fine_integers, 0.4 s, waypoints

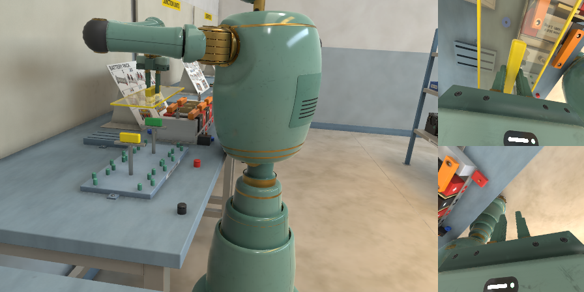R 328 -377 231, -1 0 -100, -1 -100 0, 20. L 378 190 198, 0 0 -100, -86 -52 -1, 22. Base. Camera -599 1039 397, 58 -76 -30, -78 -62 5
32791,-37711,23050,31401,-80,-143,2027,37781,19046,19846,-27298,15443,-35,2158,0,0,0

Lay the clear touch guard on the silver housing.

32753,-37722,23046,31413,-76,-126,2027,39695,4878,21921,-27309,15547,-135,1002,-7,14,1
